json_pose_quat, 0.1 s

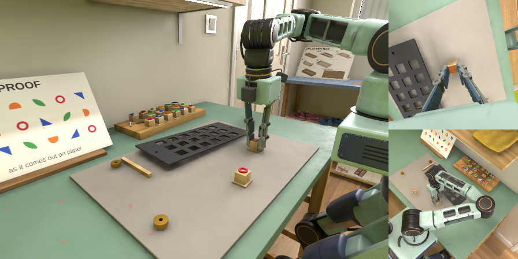R 294 118 42, -1 -11 -99, -100 10 0, 25. Base. Camera 27 672 301, 63 -69 -36, -74 -67 0
{"arm": {"position": [0.294, 0.118, 0.042], "rotation": [0.040, 0.671, -0.739, 0.036], "gripper": 0.025}, "base": [0.000, 0.000, 0.000]}

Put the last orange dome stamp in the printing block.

{"arm": {"position": [0.294, 0.118, 0.052], "gripper": 0.014}}
